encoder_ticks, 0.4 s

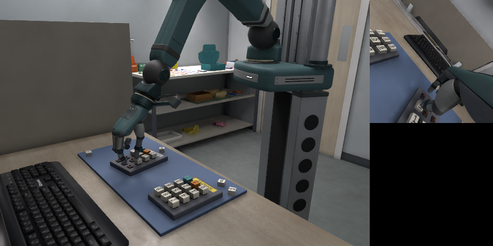R joints -29 52 97 -4 -5, 583 308 54, 0 -6 -100, 84 55 -4, 12, tips 14 27 124, 16 65 125, 6 43 74. Torso joints 638. Camera 586 1008 365, -21 -93 -30, -98 22 0
1715,2642,3153,2001,1992,12,14,27,124,16,65,125,6,43,74,638

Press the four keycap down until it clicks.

1715,2622,3173,1995,1992,9,16,30,124,15,65,125,6,44,74,637
